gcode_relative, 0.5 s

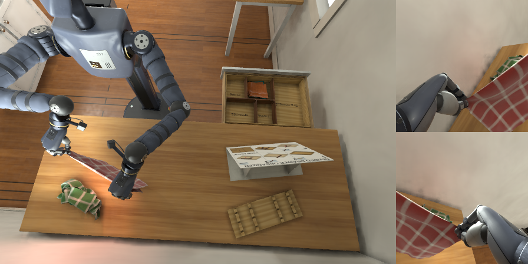R 554 -67 437, 22 -11 -97, 86 -45 24, 0, tips 13 42 123, 23 45 124, 3 53 127, -13 47 121, -28 49 109. L 691 198 436, 19 -11 -97, -85 48 -23, 0, tips 15 -37 125, 17 -51 126, 4 -47 125, -13 -47 122, -27 -49 110. Base. Camera 681 488 1202, -30 0 -95, -5 100 1

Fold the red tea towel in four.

T1 G91 G1 X14.1 Y-10.0 Z0.4 A-1.0 B-1.9 C-4.0 S0.0
T2 G91 G1 X31.1 Y-19.4 Z0.8 A-1.1 B-1.9 C-3.9 S0.0
